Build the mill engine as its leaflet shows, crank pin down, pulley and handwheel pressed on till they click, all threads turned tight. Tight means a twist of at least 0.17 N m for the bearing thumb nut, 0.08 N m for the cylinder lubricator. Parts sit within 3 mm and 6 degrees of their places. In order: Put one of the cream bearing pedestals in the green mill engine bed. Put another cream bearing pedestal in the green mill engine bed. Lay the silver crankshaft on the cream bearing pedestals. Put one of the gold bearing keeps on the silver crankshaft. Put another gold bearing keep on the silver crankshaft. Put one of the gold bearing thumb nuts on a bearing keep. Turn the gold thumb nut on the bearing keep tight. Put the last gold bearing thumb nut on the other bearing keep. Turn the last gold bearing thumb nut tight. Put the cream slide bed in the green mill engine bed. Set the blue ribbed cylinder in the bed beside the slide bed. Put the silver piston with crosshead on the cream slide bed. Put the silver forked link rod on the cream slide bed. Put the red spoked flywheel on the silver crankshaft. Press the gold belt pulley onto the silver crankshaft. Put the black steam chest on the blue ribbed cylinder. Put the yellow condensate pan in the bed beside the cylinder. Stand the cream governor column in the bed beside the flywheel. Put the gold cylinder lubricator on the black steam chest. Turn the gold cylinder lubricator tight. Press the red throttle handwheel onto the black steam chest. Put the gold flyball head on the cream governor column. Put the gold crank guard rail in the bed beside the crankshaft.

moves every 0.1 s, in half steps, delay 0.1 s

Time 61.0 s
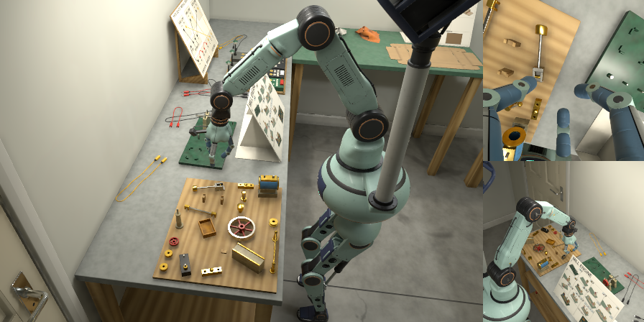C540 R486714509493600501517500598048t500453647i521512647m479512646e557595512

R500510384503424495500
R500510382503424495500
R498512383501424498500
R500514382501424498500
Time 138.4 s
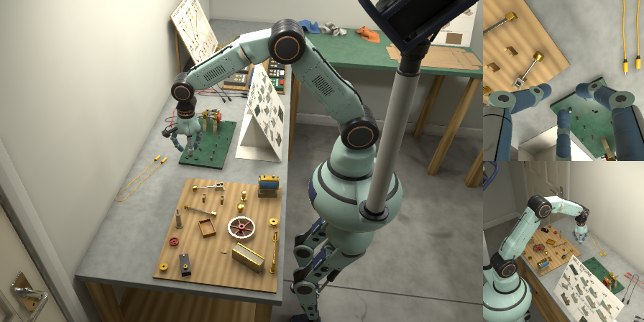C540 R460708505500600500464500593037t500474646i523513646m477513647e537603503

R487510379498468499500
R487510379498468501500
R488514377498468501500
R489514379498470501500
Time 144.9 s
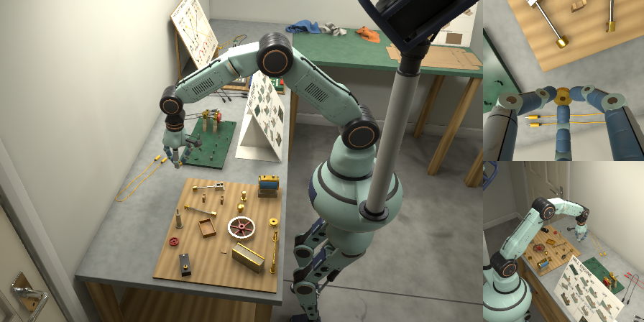C540 R454715510499600499420499439019t500481646i515509646m486508646e530610507

R533484617502452499500
R534486619502452499500
R535486617502456499500
R537488616502456499500
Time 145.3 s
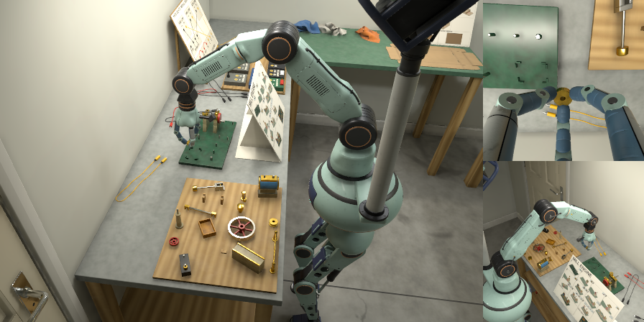C540 R460712533499600499443499418019t500481646i515509646m486508646e534607516

R537488618502456499500
R537490618502458499500
R537490618504460499500
R539492618504462499500
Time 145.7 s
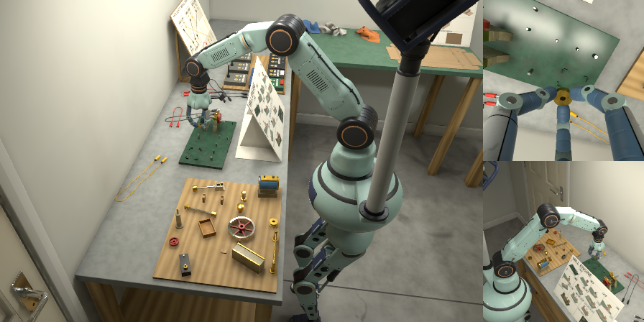C540 R468709559500600499472499404019t500481646i515509646m486508646e538606527

R539496616502466499500
R536500613500470500500
R534502607502474499500i492493496m509493495
R528504590502478499500
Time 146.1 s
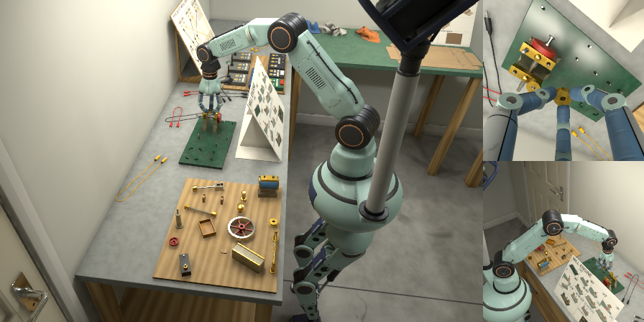C540 R476709584500600499496499400019t500481646i515509646m486508646e541608539

R523508572502484499500
R515510556502490499500t500508497i493495497m507493496
R510510539502494499500t500507497i495496497m505494497
R505508519500496500500
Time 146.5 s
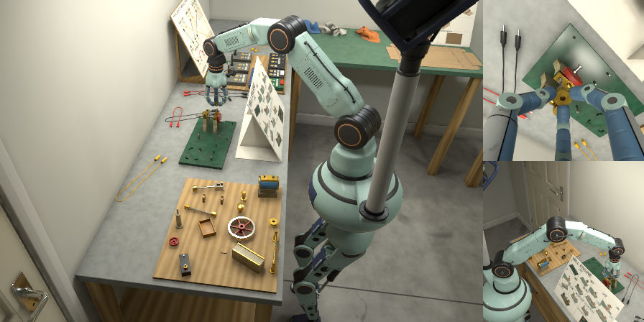C540 R481710599500600500507500400019t500481646i516508646m486507646e542613547

hold
R500500500502500499500m506495497
hold
hold
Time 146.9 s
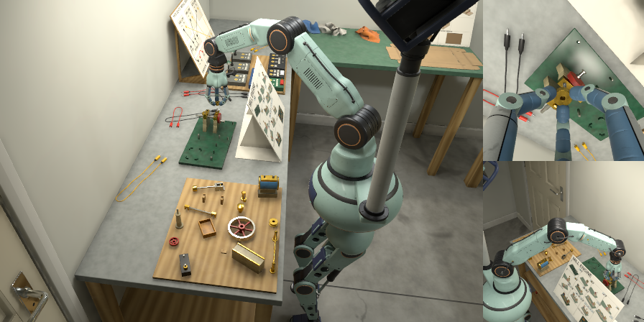C540 R481711601500600500509500400020t500481646i516508646m486507647e542614549

hold
R499504498
R499508496
R498510494
R498508494
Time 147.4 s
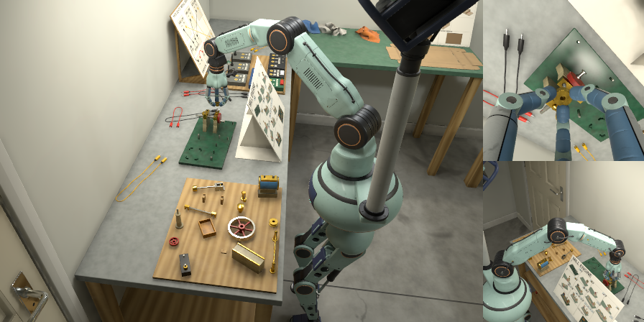C540 R481712600500600500509500400020t500481646i516508646m486507647e542615549

R499506498
hold
R500504500
R500508500
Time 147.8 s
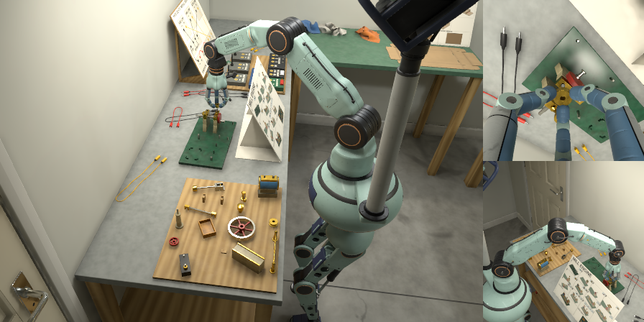C540 R481713600500600500509500400020t500481646i516508646m486507647e542615548

R500510500
R500510500
R500508500
R500508500
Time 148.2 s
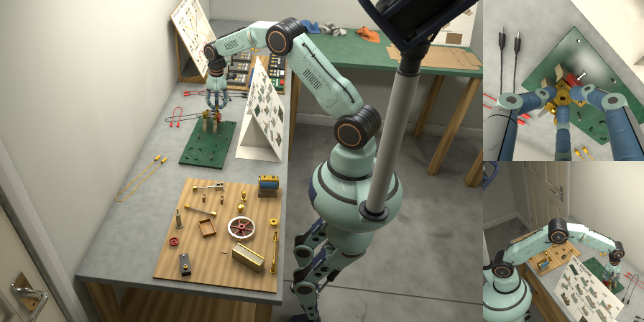C540 R481715600500600500509500400020t500481646i516508646m486507647e541616549

R500510500
R500510500
R500508500
R500508500
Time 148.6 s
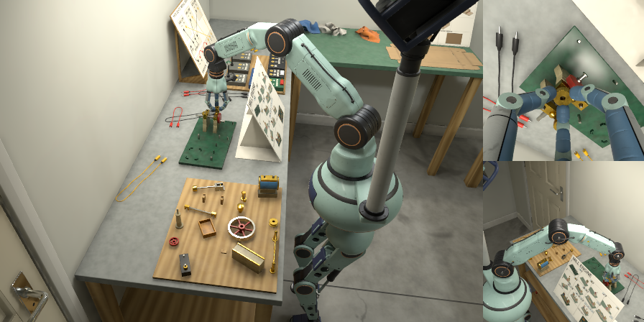C540 R481717600500600500509500400020t500481646i516508646m486507647e541617549

hold
hold
hold
R500500500500524500500
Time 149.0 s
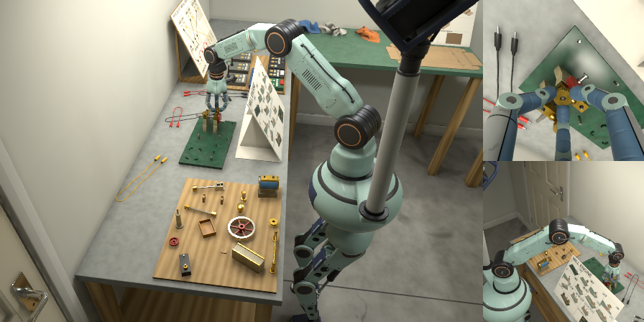C540 R481718600500600500509500400020t500481646i516509646m486508647e541617549

R498500501500552500500
R498500501501576502500
R499500502501594502500
R499500502500602500500t500508496i493496497m506493496
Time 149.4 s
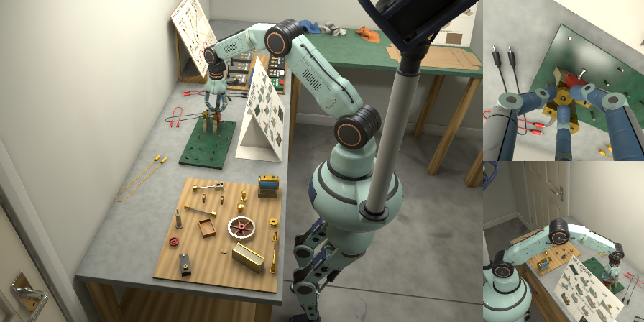C540 R481718600500600501473501404020t500481646i517508646m486508647e541617549

R499500502500604500500t500509496i492495497m507492496
R499500504499604502500t500510496i490495496m508492495
R499500504499604502500
R499500504500604500500
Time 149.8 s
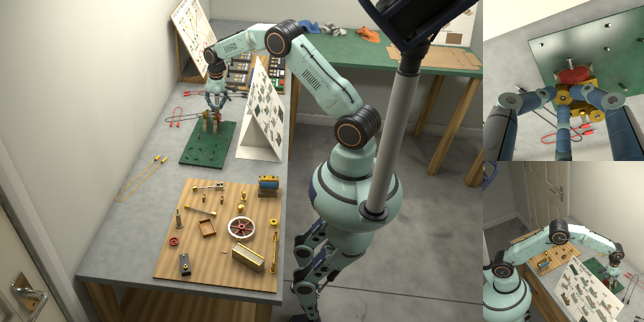C540 R481718600500600501413500450019t500481646i517508646m487508647e540617550

R499500504500606500500
R499500504501604502500
R501500504501604502500
R501500504501606502500
